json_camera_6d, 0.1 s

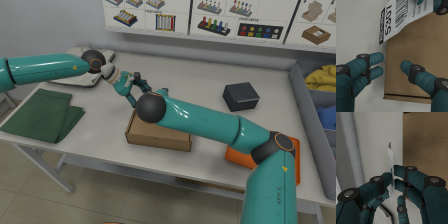R -9 -33 678, 13 -10 99, -10 99 11, 0, tips 0 -6 144, 12 7 146, -12 6 146. L -84 -51 740, 61 43 67, -16 89 -43, 24, tips 0 21 145, 12 -20 147, -12 -20 147. Base. Camera 1477, -1 -65 -76
{"right": {"position": [-0.009, -0.033, 0.678], "rotation": [0.987, 0.112, -0.115, -0.099, 0.989, 0.113], "gripper": 0.000, "thumb": [0.000, -0.006, 0.144], "index": [0.012, 0.007, 0.146], "middle": [-0.012, 0.006, 0.146]}, "left": {"position": [-0.084, -0.051, 0.740], "rotation": [0.778, -0.153, -0.610, -0.161, 0.889, -0.428], "gripper": 0.024, "thumb": [0.000, 0.021, 0.145], "index": [0.012, -0.020, 0.147], "middle": [-0.012, -0.020, 0.147]}, "base": [0.000, 0.000, 0.000]}

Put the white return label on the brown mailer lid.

{"right": {"position": [-0.010, -0.019, 0.686], "rotation": [0.987, 0.111, -0.115, -0.098, 0.989, 0.113], "gripper": 0.000, "thumb": [0.000, 0.002, 0.140], "index": [0.012, 0.001, 0.143], "middle": [-0.012, 0.000, 0.144]}, "left": {"position": [-0.084, -0.051, 0.740], "rotation": [0.778, -0.153, -0.610, -0.161, 0.889, -0.428], "gripper": 0.024, "thumb": [0.000, 0.021, 0.145], "index": [0.012, -0.020, 0.147], "middle": [-0.012, -0.020, 0.147]}, "base": [0.000, 0.000, 0.000]}
